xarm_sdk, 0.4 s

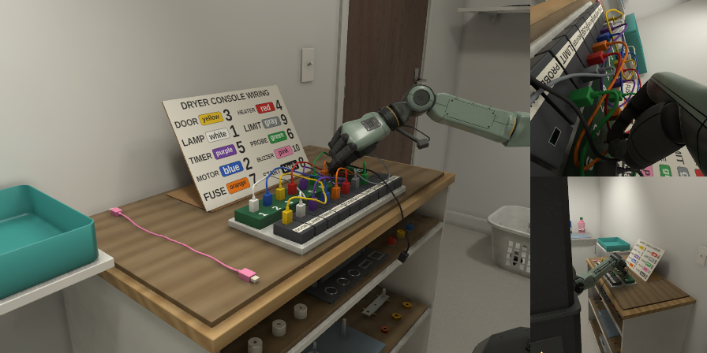R 468 -588 930, 8 -60 -80, 97 -14 21, 1, tips 16 44 148, 22 73 150, 9 54 76, -13 51 68. Base. Camera 1408 -30 1267, -72 -62 -32, -65 76 0
arm.set_servo_cartesian([468.0, -587.8, 930.0, 165.5, 34.7, 73.5])
arm.set_gripper_position(5)
arm.move_thumb(15.6, 43.7, 147.7)
arm.move_index(22.2, 73.0, 150.1)
arm.move_middle(8.6, 54.0, 76.4)
arm.move_ring(-13.4, 51.2, 67.7)
base.move(0.0, 0.0, 0.0)

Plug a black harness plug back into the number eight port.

arm.set_servo_cartesian([466.4, -588.1, 919.1, 161.8, 34.0, 69.8])
arm.set_gripper_position(0)
arm.move_thumb(22.7, 74.7, 134.4)
arm.move_index(27.1, 40.4, 135.1)
arm.move_middle(8.5, 54.0, 76.8)
arm.move_ring(-13.4, 51.0, 68.2)
